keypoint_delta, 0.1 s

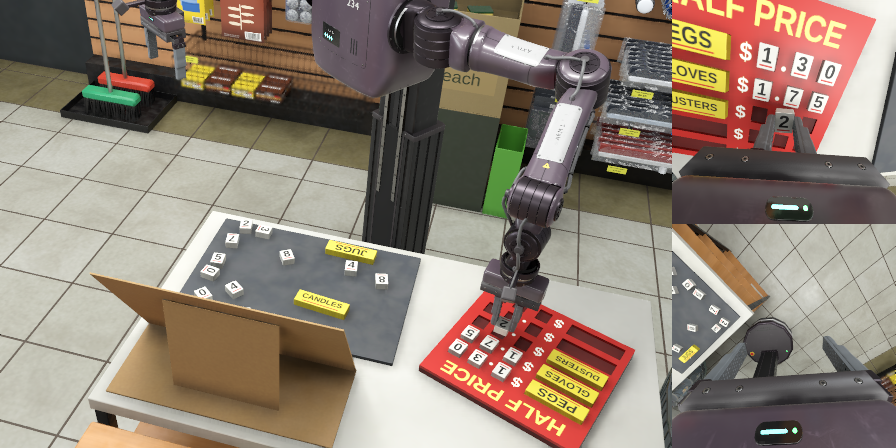R -335 753 1501, 0 100 0, -63 0 77, 110. L 371 1016 1008, 0 100 0, -88 -1 48, 25. Base. Camera 1084, 3 62 78, 100 -5 0

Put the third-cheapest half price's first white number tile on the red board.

R500500500500500500500500500 L532504493511501497490500500 B500500500
